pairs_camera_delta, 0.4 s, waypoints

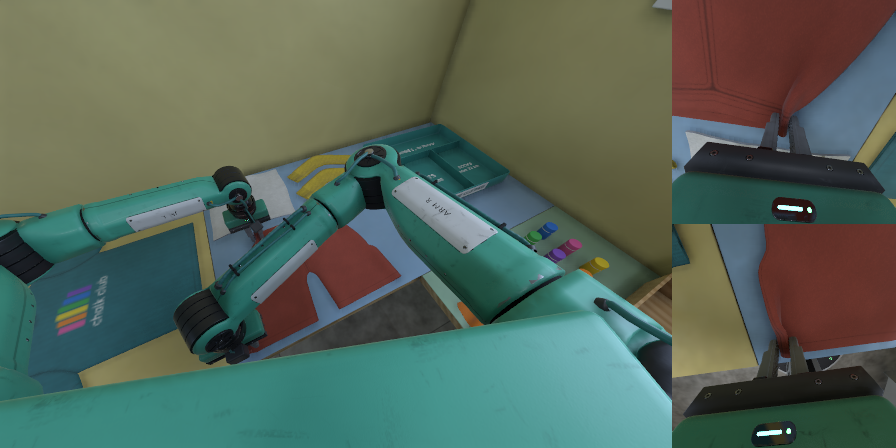R -197 275 507, 0 61 79, 89 -36 28, 16. L -245 37 692, 0 61 79, -89 35 -28, 16. Base. Head -8 52. Camera 584, 0 -61 -79

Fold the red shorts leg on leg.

R: position x=+6 y=-2 z=+4 rotation rx=-0.5 ry=+0.1 rz=+0.1 grip=-8 | L: position x=+6 y=-2 z=+4 rotation rx=-0.3 ry=-0.3 rz=-0.2 grip=-8 | base forward=+0 left=-1 turn_left=+0.0 | head pan=-0.3 tilt=-0.1
